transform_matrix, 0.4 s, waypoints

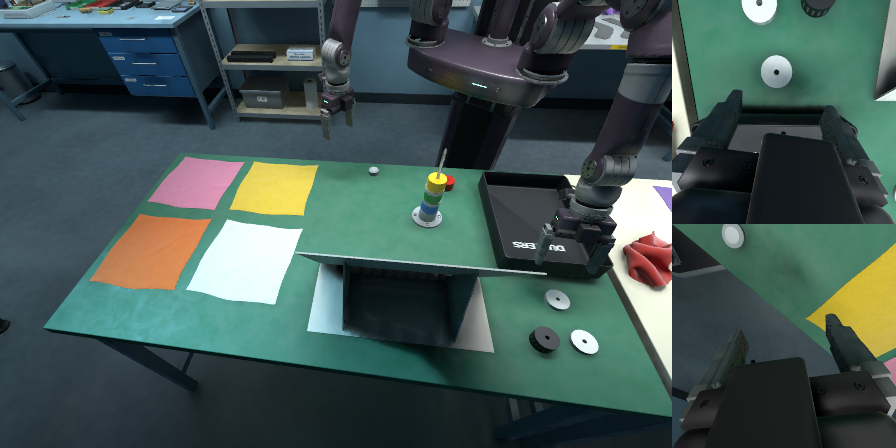R 444 -218 963, 1 0 -100, 100 1 1, 94. L 419 490 901, 26 22 -94, 46 -88 -8, 94. Base. Camera 1045 413 1503, -44 -49 -76, -71 70 -4
right matrix: -0.011 1.000 0.014 0.444 1.000 0.011 0.001 -0.218 0.001 0.014 -1.000 0.963; gripper: 0.094
left matrix: 0.850 0.460 0.257 0.419 0.413 -0.884 0.218 0.490 0.328 -0.079 -0.942 0.901; gripper: 0.094
base: 0.000 0.000 0.000

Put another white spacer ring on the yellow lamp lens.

right matrix: -0.011 1.000 0.014 0.443 1.000 0.011 0.002 -0.218 0.001 0.014 -1.000 0.963
left matrix: 0.638 0.665 0.388 0.445 0.563 -0.747 0.354 0.535 0.525 -0.008 -0.851 0.864
